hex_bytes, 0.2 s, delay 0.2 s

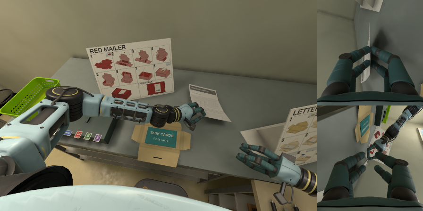R 295 454 122, -76 29 58, -35 -94 0, 20, tips 18 -18 131, 19 18 131, -19 18 131, -19 -18 131. L 193 500 315, 87 39 31, -28 89 -36, 0, tips 19 5 130, 19 -6 130, -19 -6 130, -19 5 130. Base. Head 10 54. Camera 1396, 0 81 58, 100 0 0

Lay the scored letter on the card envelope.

800800800800800800D1580080080080080080080080080080080080080C7E07F6800800800FFF800800800800800800800800800800800800800800800800800
